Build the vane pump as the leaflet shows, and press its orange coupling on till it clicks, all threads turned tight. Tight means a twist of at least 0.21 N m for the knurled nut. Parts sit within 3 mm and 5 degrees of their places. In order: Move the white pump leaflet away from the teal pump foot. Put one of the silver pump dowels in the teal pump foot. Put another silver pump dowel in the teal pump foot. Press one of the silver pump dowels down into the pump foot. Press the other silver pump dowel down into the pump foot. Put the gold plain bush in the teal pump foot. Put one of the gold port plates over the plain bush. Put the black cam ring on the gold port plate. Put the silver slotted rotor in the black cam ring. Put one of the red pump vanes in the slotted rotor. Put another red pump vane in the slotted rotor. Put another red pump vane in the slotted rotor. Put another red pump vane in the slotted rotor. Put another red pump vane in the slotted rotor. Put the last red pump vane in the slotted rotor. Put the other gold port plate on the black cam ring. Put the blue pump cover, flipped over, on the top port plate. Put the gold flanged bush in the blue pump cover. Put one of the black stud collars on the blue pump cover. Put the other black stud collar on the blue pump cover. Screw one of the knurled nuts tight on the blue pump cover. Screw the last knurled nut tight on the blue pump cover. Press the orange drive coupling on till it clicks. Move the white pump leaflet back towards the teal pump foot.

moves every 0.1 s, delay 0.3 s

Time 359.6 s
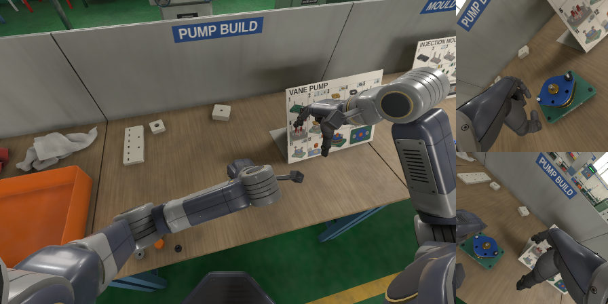C553 R552597341500600500459500591096t515492624i523602625m506602625r490540566l479539559e604599277 L510640329495600500519501402018t517476606i517430608m506456574r490460566l479461559e446617287 E500553

B475502536
B485501521
hold
hold
hold
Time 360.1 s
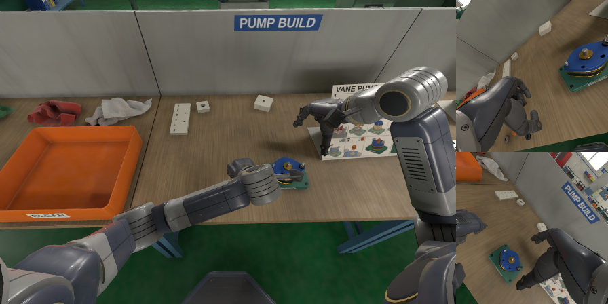C553 R552597342500600500459500591096t515492624i523602625m506602625r490540566l479539559e603599279 L510640330495600500519501402018t517476606i517430608m506456574r490460566l479461559e446617288 E500553

hold
hold
hold
hold
hold
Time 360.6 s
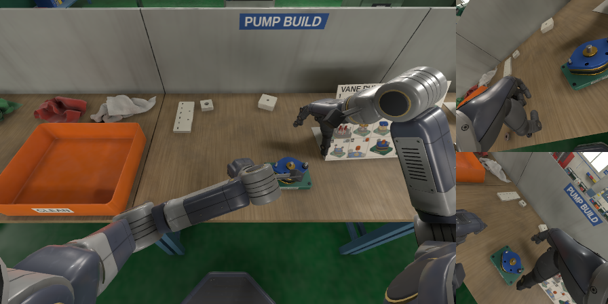C553 R552598342500600499459500591096t515492624i523602625m506602625r490540566l479539559e603599277 L510640329495600499519500402018t517476606i517430608m506456574r490460566l479461559e446617286 E500553

hold
hold
L496490498500502500500
L492483496500505500500
L485493495500512499500
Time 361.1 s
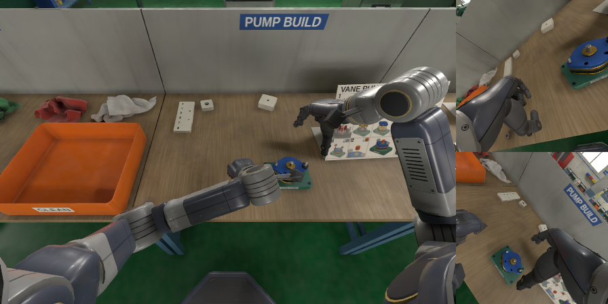C553 R552598342500600500459500591096t515492624i523602625m506602625r490540566l479539559e603599277 L510640329495600500519501402018t517476606i517430608m506456574r490460566l479461559e446617287 E500553

L477508493499518499500
L471516491499522499500
L469519490499525498500e478527426
L471517490500524498500e505526409
L474514492501521499500e532516412
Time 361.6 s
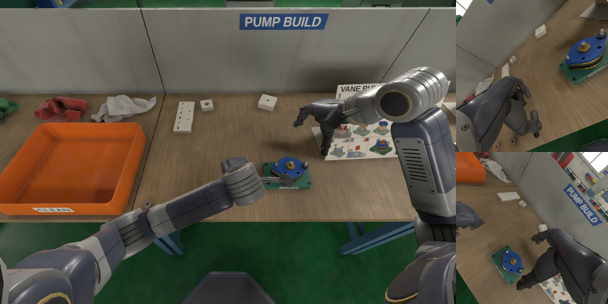C553 R552598342500600500459500591096t515492624i523602625m506602625r490540566l479539559e603599277 L504638327495600500502500400018t517476606i517430608m506456574r490460566l479461559e438620281 E500553

L475515493500521499500e546505427
L472519492500523500500e543497447
L469521492500524500500e531494468
L472522492500521500500e519496484
L478522494501517499500
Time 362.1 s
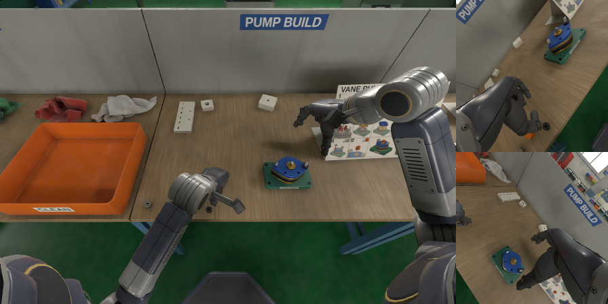C553 R552597342500600500459500591096t515492624i523602625m506602625r490540566l479539559e603599278 L491646323499600500463499407018t517476606i517430608m506456574r490460566l479461559e445630239 E500553

L488521495500510500500
L495517497500504501500
L499509498
hold
hold
